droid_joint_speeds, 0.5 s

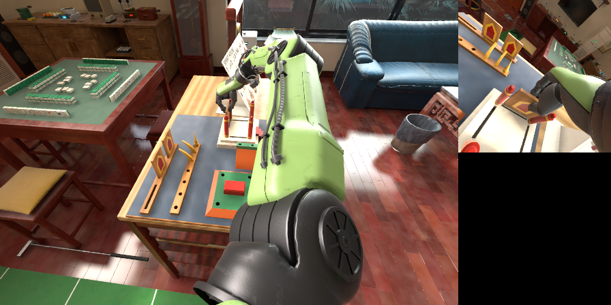R joints -52 108 43 56 88, 414 -674 145, 3 -8 -100, 93 36 0, 4, tips 15 36 125, 23 54 125, 6 55 125, -10 40 61. Torso joints 683. Base. Head -62 46. Camera 72 -72 602, 34 -61 -72, -88 -48 -1

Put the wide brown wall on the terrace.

[-0.01, 0.00, -0.01, 0.00, 0.03, 1.00, 0.000, 0.000, 0.000, 0.000, 0.000, 0.000, 0.000, 0.000, 0.000, 0.000, 0.000, 0.000, 0.000, 0.000, 0.000, 0.000, 0.00, 0.00]
